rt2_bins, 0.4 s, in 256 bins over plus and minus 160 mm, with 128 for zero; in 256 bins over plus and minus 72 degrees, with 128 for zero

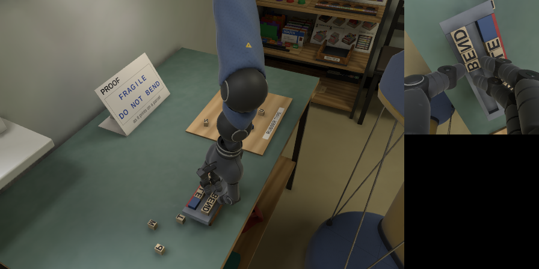R 693 38 84, 13 -10 -99, 45 -88 15, 15, tips 0 -20 176, 15 21 179, -15 13 175. Camera 782 595 797, -7 -75 -66, -99 14 -4

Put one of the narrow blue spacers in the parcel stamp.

0 128 128 142 128 128 128 229 128 128 128 128 127 127 128 130 129
